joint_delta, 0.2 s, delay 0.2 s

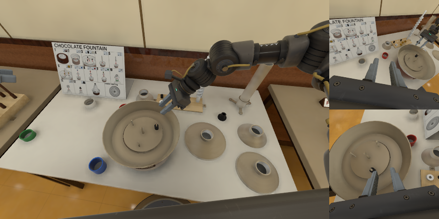R joints 98 31 -108 109 -35 12 -102, 489 -35 192, -5 65 -76, 100 8 0, 31. L joints 89 87 -62 115 -58 25 -94, 489 409 390, 54 -61 -57, -75 -66 0, 28. Torso joints 672. Base. Camera 124 -7 641, 62 -6 -78, -9 -100 0

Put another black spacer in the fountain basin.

R486488519431474349698500 L500500500500499500500500
